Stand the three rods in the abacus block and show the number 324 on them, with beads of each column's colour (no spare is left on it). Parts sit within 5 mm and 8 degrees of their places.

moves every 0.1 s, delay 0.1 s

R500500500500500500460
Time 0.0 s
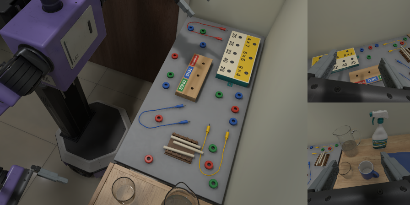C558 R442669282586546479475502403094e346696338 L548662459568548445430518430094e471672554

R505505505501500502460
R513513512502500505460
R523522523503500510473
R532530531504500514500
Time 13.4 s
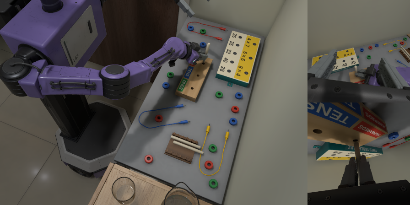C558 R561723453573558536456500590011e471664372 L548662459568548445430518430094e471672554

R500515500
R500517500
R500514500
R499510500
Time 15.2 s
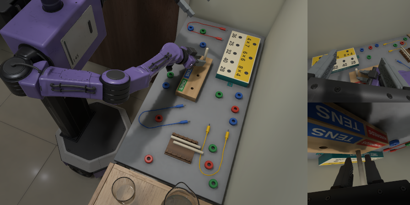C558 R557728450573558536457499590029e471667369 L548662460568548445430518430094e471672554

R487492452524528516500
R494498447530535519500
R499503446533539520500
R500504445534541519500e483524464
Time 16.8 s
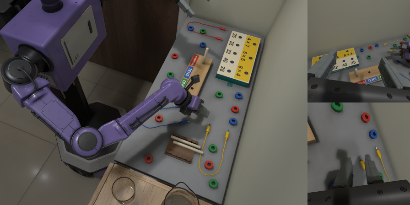C558 R553729377565576497561446442029e450687330 L548662459568548445430518430094e471672554

R500503445528549500500
R500503446528549498500
R500502445527550497500
R499503447525549496500e492512500
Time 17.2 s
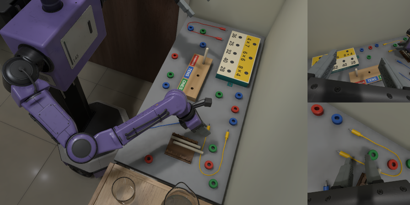C558 R553730359560579487514473405029e446691328 L548662459568548445430518430094e471672554

R499502455520541495500
R499502466515531496500
R500501480509519497500
R500500489505511498500
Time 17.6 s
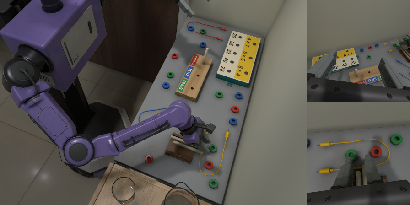C558 R553731344556580479468497405029e443695328 L548662459568548445430518430094e471672554

hold
hold
hold
R500509500
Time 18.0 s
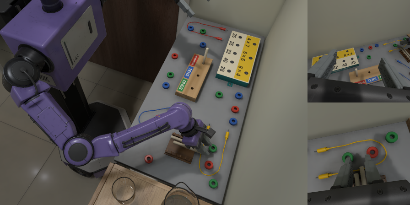C558 R553731342556580477462500408029e443695328 L548662459568548445430518430094e471672554

R499518500
R498524500
R497523500
R497516501
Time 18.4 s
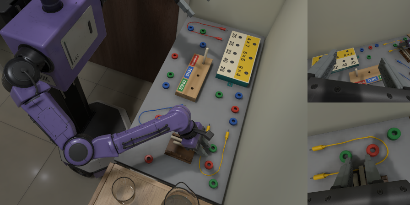C558 R553736342556580477462500408029e443697329 L548662459568548445430518430094e471672554

R497510501
R498504501
hold
hold
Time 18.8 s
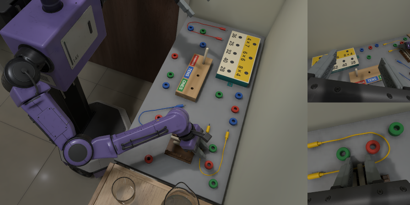C558 R552740342556580477462500408029e441699329 L548662459568548445430518430094e471672554

hold
R499500500500500500472
hold
hold
R500500500
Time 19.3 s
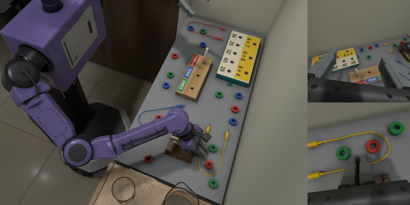C558 R552740342556580477462500408011e441699329 L548662459568548445430518430094e471672554

R500500499
R499500496
R497499493
R496499490
R496500491
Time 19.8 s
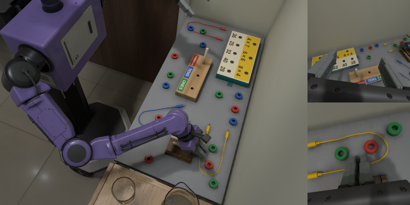C558 R551740341556580477462500408011e441699328 L548662459568548445430518430094e471672554

R497501493
R498501497500500500512
hold
hold
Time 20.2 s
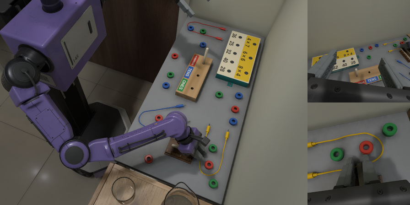C558 R550740339556580477462500408023e439699327 L548662459568548445430518430094e471672554

hold
R498498500
R495496502
R489495504
R482497507e487504494
R477499509
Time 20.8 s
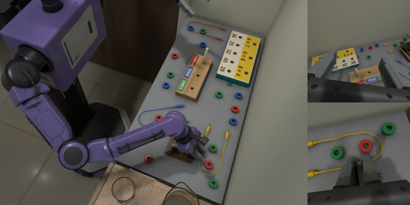C558 R549739339556580477462500408023e438698326 L548662459568548445430518430094e471672554

R474501511
R478501509
R485501506
R493500503
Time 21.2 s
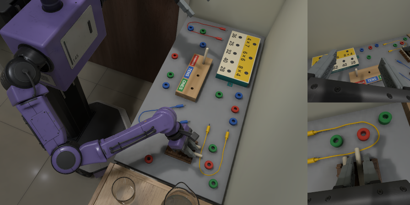C558 R540739342556580477462500408023e432700323 L548662459568548445430518430094e471672554

hold
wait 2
R500501501
R500503501
R500503501
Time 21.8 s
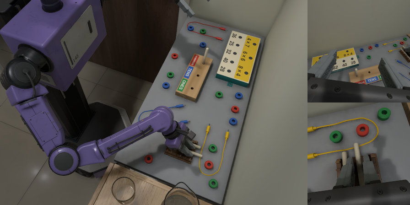C558 R539739343556580477462500408023e431700322 L548662459568548445430518430094e471672554

R500502500500500500478
hold
hold
hold
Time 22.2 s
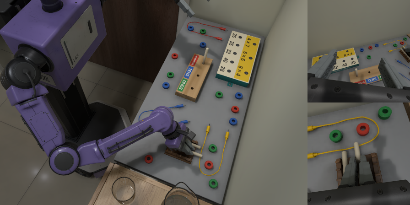C558 R539740343556580477462500408011e431700322 L548662459568548445430518430094e471672554

R500498501
R500489502
R501479506502500500500
R504477520511504500500
R507481538522509500500e514505513
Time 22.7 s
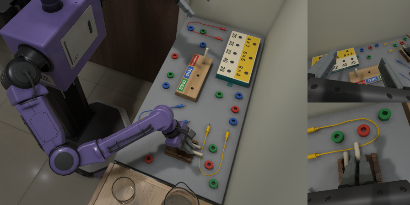C558 R539737344556580477462501408011e432699322 L548662459568548445430518430094e471672554

R510486554532514502500e519512524
R511489563537516504500e522510526
R511490567539517507500e524504526
R511490567539518509500e525499524
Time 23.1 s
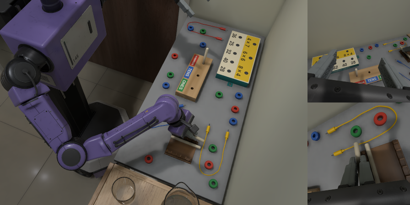C558 R542731360553585496449528418011e438701328 L548662459568548445431518430094e471672554

R511488567539518512500e526496525
R511488567538518515500e526495526
R511488568537518517500e526493528
R511487567536517519500e526492530
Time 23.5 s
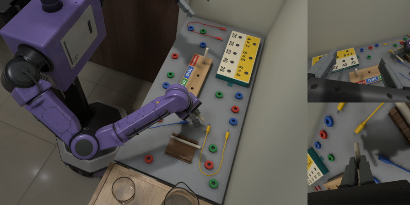C558 R546728383543586526429550450011e447700337 L548662459568548445431518430094e471672554

R510487567534517522500e525490533
R510486566533516524500e525488535
R510487566532515527500e526485538
R510486565530514528500e525482541
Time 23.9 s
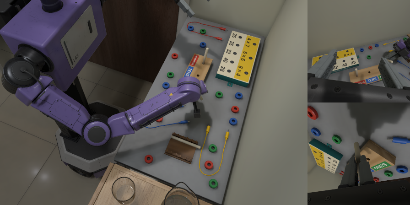C558 R549724406530579553410543487011e456697348 L548662459568548445431518430094e471672554

R509488562527512529500e523477543
R509491555523510527500e521472542
R506500539516507519500e515477531
R504508522509504510500e508486519
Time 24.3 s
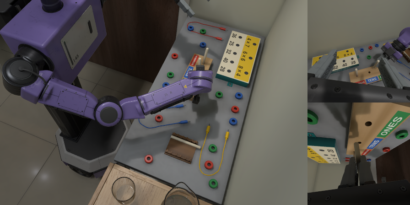C558 R552720428514565574401510510011e464689363 L548662459568548445431518430094e471672554

R502510508
R501507502501501501500
R501503500
hold
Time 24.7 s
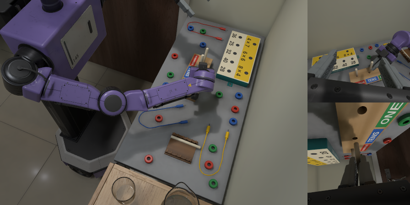C558 R553722434511560579401500514011e466686368 L548662459568548445430518430094e471672554

hold
hold
hold
R500503499
R499506498
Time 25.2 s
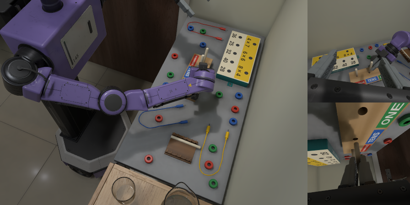C558 R554722434512560579401500515011e466685368 L548662459568548445430518430094e471672554

R499510499
R500513499
R500516500
R500517500
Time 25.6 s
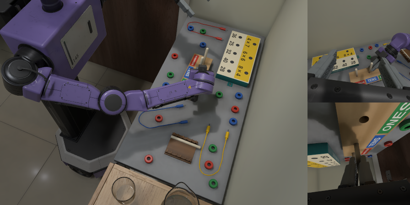C558 R554726433511560579401500515011e466686369 L548662459568548445430518430094e471672554

R500514500
R500509500
R500505499
hold
